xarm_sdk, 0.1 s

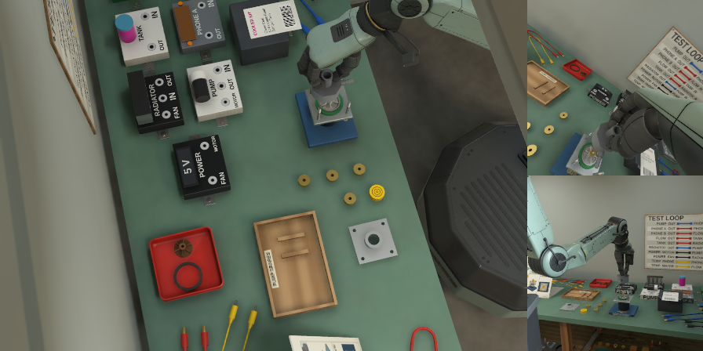R 541 -349 209, 1 0 -100, 92 -38 1, 12, tips 19 42 148, 31 72 149, 7 73 150, -14 52 67. Base. Camera 1046 186 1591, -20 -29 -94, -84 54 1
arm.set_servo_cartesian([541.3, -349.5, 208.9, 179.5, -0.2, 67.7])
arm.set_gripper_position(87)
arm.move_thumb(19.1, 41.7, 148.2)
arm.move_index(30.8, 72.5, 149.4)
arm.move_middle(7.4, 72.5, 149.5)
arm.move_ring(-14.2, 51.6, 67.3)
base.move(0.0, 0.0, 0.0)

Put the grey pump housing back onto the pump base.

arm.set_servo_cartesian([525.5, -351.1, 185.0, 180.1, -0.2, 67.7])
arm.set_gripper_position(0)
arm.move_thumb(20.3, 57.3, 143.3)
arm.move_index(29.8, 65.4, 147.4)
arm.move_middle(7.7, 64.0, 146.1)
arm.move_ring(-14.2, 51.6, 67.2)
